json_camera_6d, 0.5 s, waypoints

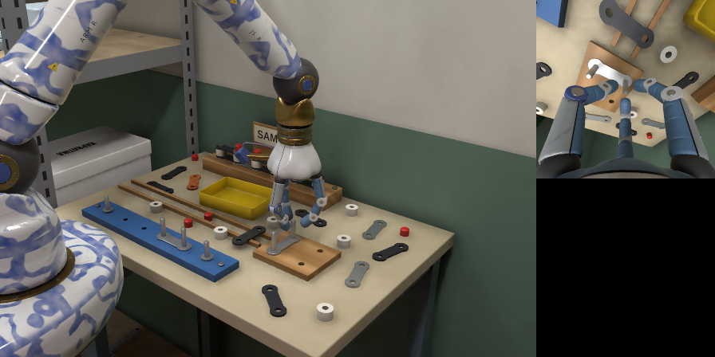R 44 71 1036, 0 91 41, 64 -32 70, 26, tips 0 -21 146, 18 11 147, -18 10 147. Base. Camera 536, 0 -92 -40
{"arm": {"position": [0.044, 0.071, 1.036], "rotation": [-0.772, -0.261, 0.580, 0.636, -0.315, 0.704], "gripper": 0.026, "thumb": [0.000, -0.021, 0.146], "index": [0.018, 0.011, 0.147], "middle": [-0.018, 0.010, 0.147]}, "base": [0.000, 0.000, 0.000]}

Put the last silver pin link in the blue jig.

{"arm": {"position": [0.045, 0.084, 1.041], "rotation": [-0.768, -0.261, 0.585, 0.640, -0.315, 0.701], "gripper": 0.007, "thumb": [0.000, -0.011, 0.146], "index": [0.009, 0.005, 0.147], "middle": [-0.009, 0.005, 0.147]}, "base": [0.000, 0.000, 0.000]}
